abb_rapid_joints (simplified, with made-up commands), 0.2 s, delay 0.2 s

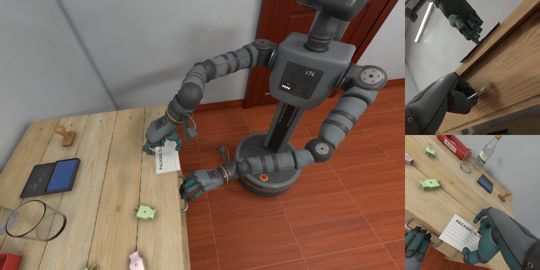R joints 90 28 -66 65 -137 99 -114, 609 -239 177, -1 1 -100, 74 -67 -1, 43, tips 15 7 119, 15 87 120, 6 44 75, -10 40 66, -21 39 59. L joints 62 -1 -87 51 -60 -30 128, 644 -151 50, 72 -41 -56, -49 28 -83, 0, tips 15 -44 123, 21 -51 125, 5 -52 125, -12 -63 121, -28 -49 109. Torso joints 494. Camera 792 66 668, -49 -39 -78, -59 80 -3
T_ROB_R: MoveAbsJ [90.2,28.3,-66.3,64.6,-136.5,99.2,-113.5], v10, fine, tool0;
T_ROB_R: g_MoveTo 43.2;
T_ROB_R: Set_thumb [14.9,7.3,119.0];
T_ROB_R: Set_index [15.1,87.0,120.0];
T_ROB_R: Set_middle [6.4,43.9,74.5];
T_ROB_R: Set_ring [-9.7,39.8,66.3];
T_ROB_R: Set_little [-21.1,39.0,59.4];
T_ROB_L: MoveAbsJ [61.6,-0.8,-87.4,50.7,-60.3,-30.4,128.3], v10, fine, tool0;
T_ROB_L: g_MoveTo 0.0;
T_ROB_L: Set_thumb [14.7,-44.0,122.7];
T_ROB_L: Set_index [21.3,-51.0,125.5];
T_ROB_L: Set_middle [4.6,-51.9,124.8];
T_ROB_L: Set_ring [-11.9,-63.1,120.9];
T_ROB_L: Set_little [-27.6,-49.3,109.2];
Set_torso [493.6];

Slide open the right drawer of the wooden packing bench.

T_ROB_R: MoveAbsJ [88.9,29.2,-66.5,65.7,-136.8,98.7,-112.4], v40, fine, tool0;
T_ROB_R: g_MoveTo 43.3;
T_ROB_R: Set_thumb [14.9,7.7,118.4];
T_ROB_R: Set_index [15.2,87.0,120.0];
T_ROB_R: Set_middle [6.4,44.0,74.5];
T_ROB_R: Set_ring [-9.8,39.7,66.2];
T_ROB_R: Set_little [-20.9,39.0,59.3];
T_ROB_L: MoveAbsJ [58.6,17.5,-88.9,81.3,-49.9,-39.9,114.0], v800, fine, tool0;
T_ROB_L: Set_thumb [21.4,-79.2,100.2];
T_ROB_L: Set_index [18.2,-26.2,112.1];
T_ROB_L: Set_middle [5.0,-40.5,118.0];
T_ROB_L: Set_ring [-11.6,-58.5,119.3];
T_ROB_L: Set_little [-27.5,-49.3,109.2];
